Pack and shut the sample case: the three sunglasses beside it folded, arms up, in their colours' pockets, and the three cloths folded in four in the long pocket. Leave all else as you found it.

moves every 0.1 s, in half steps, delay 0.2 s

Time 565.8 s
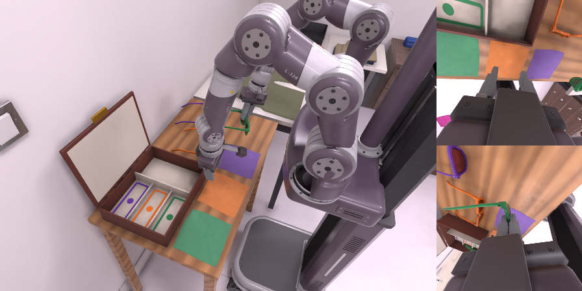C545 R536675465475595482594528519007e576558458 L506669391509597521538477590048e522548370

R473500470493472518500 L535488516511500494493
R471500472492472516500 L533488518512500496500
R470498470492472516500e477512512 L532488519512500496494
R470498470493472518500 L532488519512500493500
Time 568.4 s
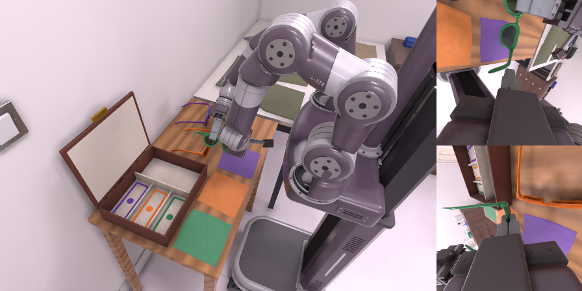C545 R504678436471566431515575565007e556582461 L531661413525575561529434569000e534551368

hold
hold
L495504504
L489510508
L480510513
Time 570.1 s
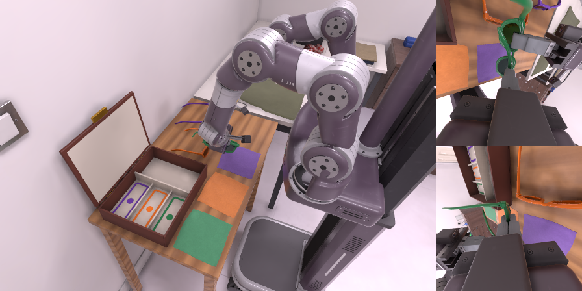C545 R504678436471566431515575565007e556582461 L517670426525575561529434569000e524561377

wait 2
L501500502499500498500
L501502504
L500504507
L502506509
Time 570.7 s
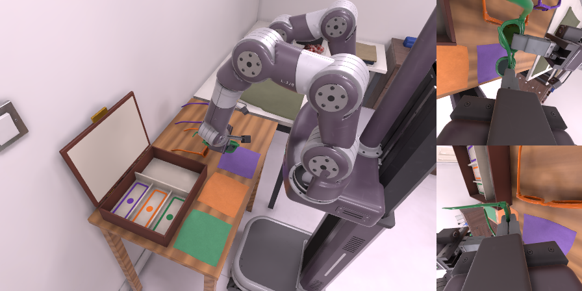C545 R504677436471566431515575565007e556582461 L517670426526575561529434570000e523562378

L503508510
L503508510
L503506508
L502504503
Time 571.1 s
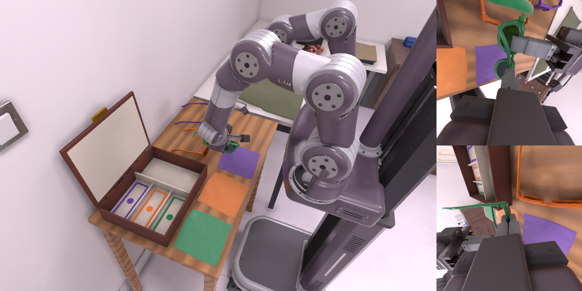C545 R504678436471566431515575565007e556582461 L517671429526575560529434570000e523563379

hold
hold
hold
L499488496
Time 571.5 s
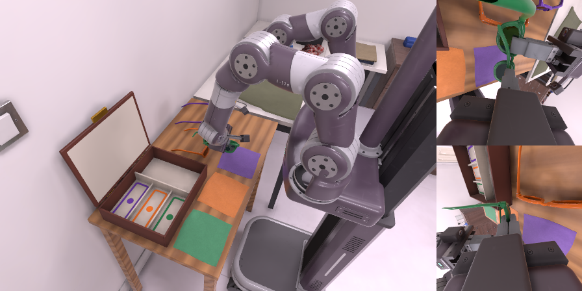C545 R504678436471566431515575565007e556582461 L517672430526575560529434570000e523564380

L497478492
L492464489500500503500
L487454490
L481452492
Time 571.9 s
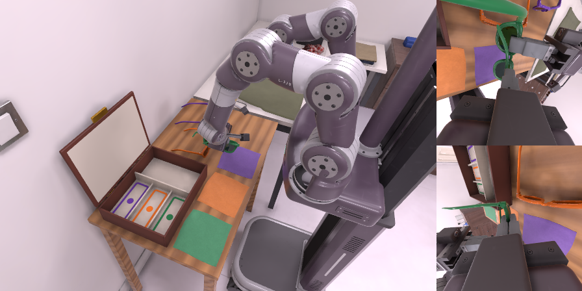C545 R504678436471566431515575565007e556582461 L516670429526576560529434570000e523563379

L476454495
R500498500 L470458503
L464462509
L460470513
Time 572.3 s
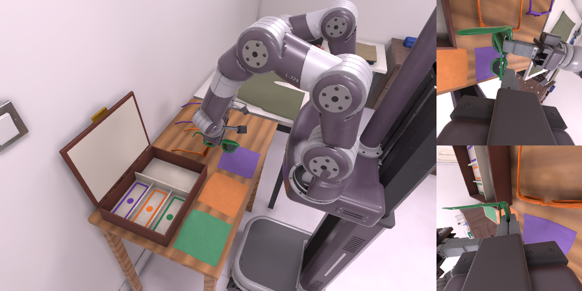C545 R504677436471566431515575565007e556582461 L512660427525576560529435570000e525556376

L456478515
L453486518
L454492519
L453494520
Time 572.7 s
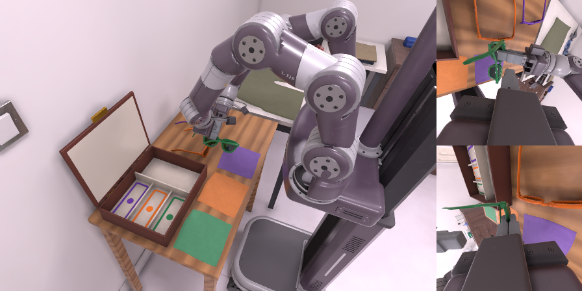C545 R504677436471566431515575565007e556582461 L503655430525576560529435570000e523554376

L453496520
L453502518
L454508515
L460518507
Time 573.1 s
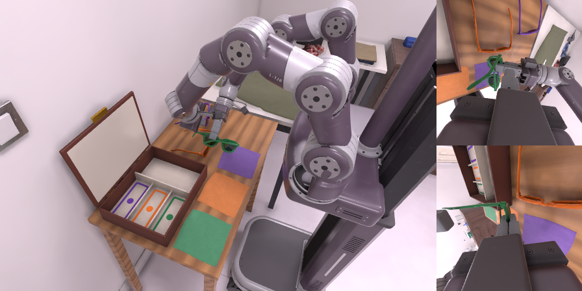C545 R504677436471566431515575565007e556582461 L493654435526576560529435570000e518557378

L472528499
L490534487
L508532481
L529520478
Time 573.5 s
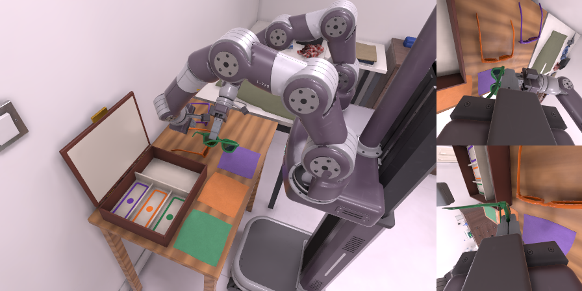C545 R504677436471566431515575565007e556582461 L485659436526576560529435570000e512563379

L544508479
L552506483
L553512490
L549520498
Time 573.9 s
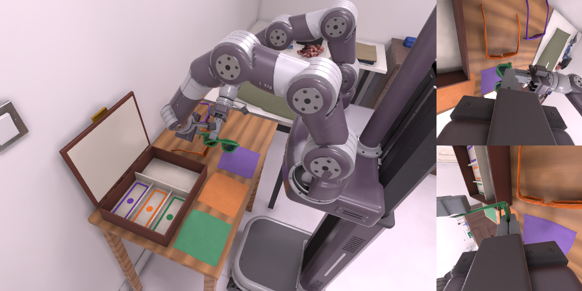C545 R504677436471566431515575565007e556582461 L491663431525576560529435570000e513564378

L545524504
L535522506
L525518506
L514510505
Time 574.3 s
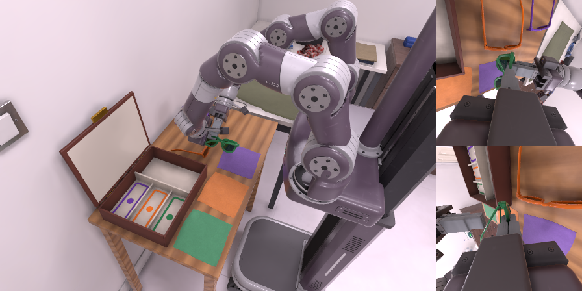C545 R504677436471566431515575565007e556582461 L501667432525576560529435570000e516563379

hold
hold
hold
L503500500
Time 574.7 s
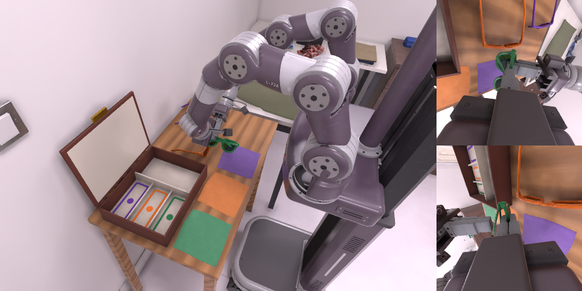C545 R504677436471566431515575565007e556582461 L503669433525576560529435570000e517565380

L504502502
L506504505502500499500
L509504506
L508504504
L505502504
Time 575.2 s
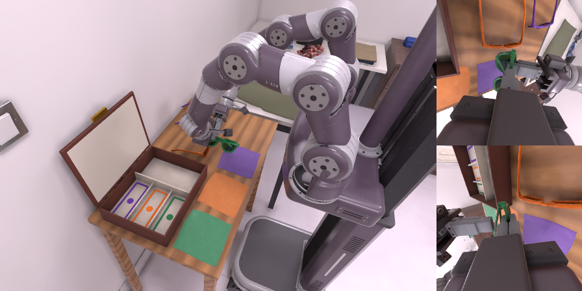C545 R504677436471566431515575565007e556582461 L504670433525576560529435570000e517565381

hold
hold
hold
L502496493501500502510
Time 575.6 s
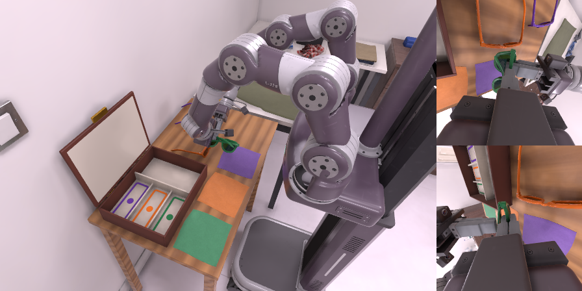C545 R504677436471566431515575565007e556582461 L504671434526575561529434570000e517566381

L504494489501500502525
L508492484
L512494483500500500513
L515498484
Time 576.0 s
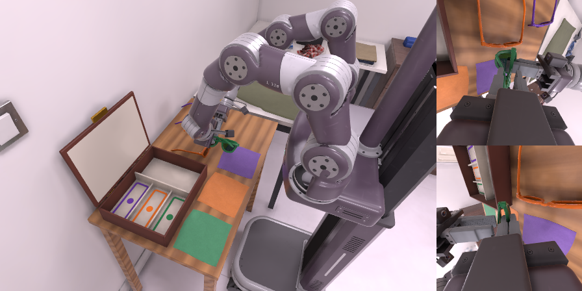C545 R504677436471566431515575565007e556582461 L505670433525575561529434569025e518566381

L519502486500500500517
L522506486
L520510490
L516514498
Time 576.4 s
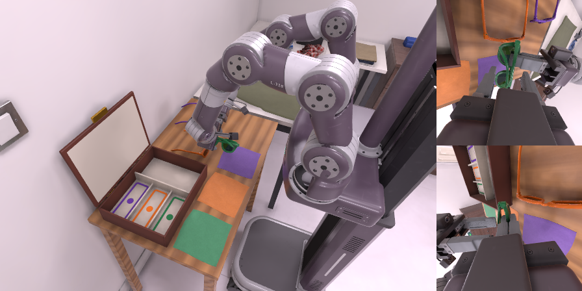C545 R504677436471566431515575565007e556582461 L508670430525575561529434569055e519564379

L510516507
L506514511
L504508509
L504502505
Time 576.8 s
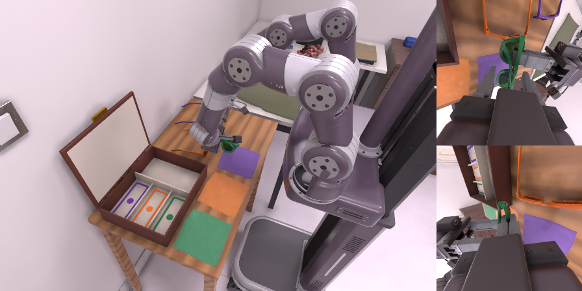C545 R504677436471566431515575565007e556582461 L511673430525575561529434569055e519566380

L503500500500500500500
hold
hold
L503502500
L504504505500500500497
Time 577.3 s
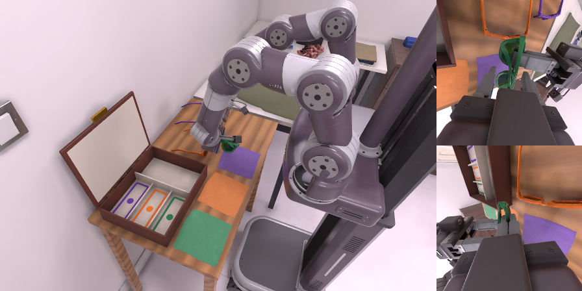C545 R504677436471566431515575565007e556582461 L511674431525575561529434569055e519567381

L506510508
L506512511500500500497
L508514511
L507514512
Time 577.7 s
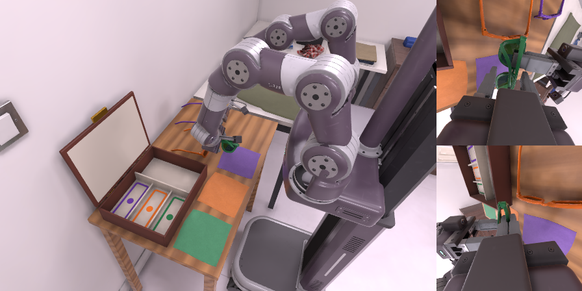C545 R504677436471566431515575565007e556582461 L512676433525575561529434569049e519569382

L504512509
L505508506
hold
hold
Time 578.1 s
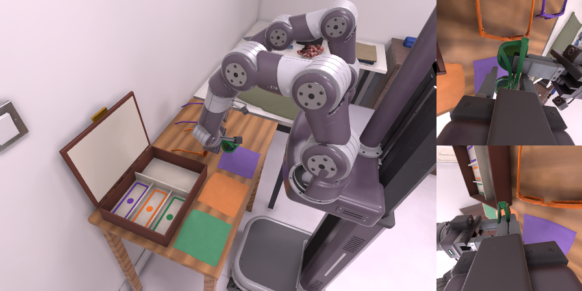C545 R504677436471566431515575565007e556582461 L512679435525575561529434569049e519571384

hold
L503500500500500500496
hold
L503500500
hold
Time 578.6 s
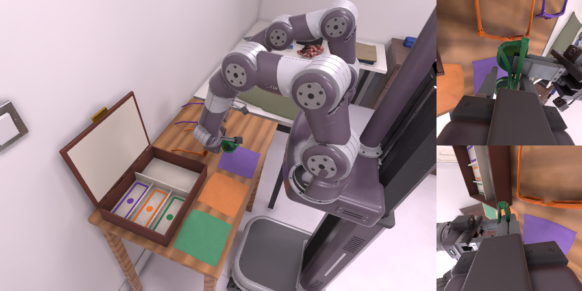C545 R504677436471566431515575565007e556582461 L513679435525575561529434569045e519572385

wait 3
L502500499500500500497
hold
L502498499
L502498499500500500497
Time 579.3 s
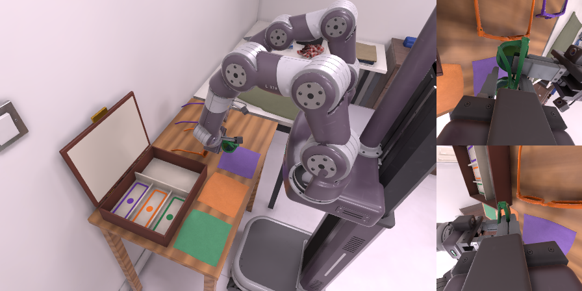C545 R504677436471566431515575565007e556582461 L513680436525575561529434569044e519572385

hold
L502498499500500500497
hold
L503498498500500500497
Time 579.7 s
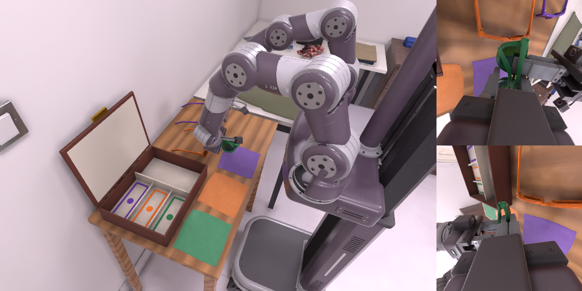C545 R504677436471566431515575565007e556582461 L513680436525575561529434569040e519572385

hold
hold
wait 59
R500498500500500500504
hold
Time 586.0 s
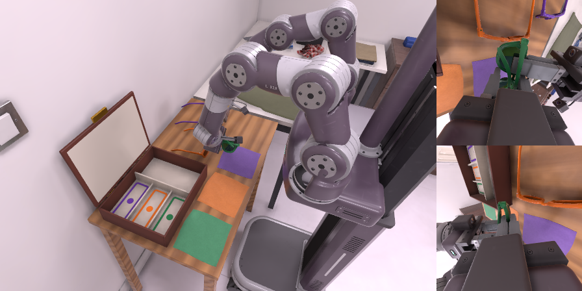C545 R504677436471566431515575565007e556582461 L513680436525575561529434570037e519572385

hold
R502500499
R503500500
hold
hold
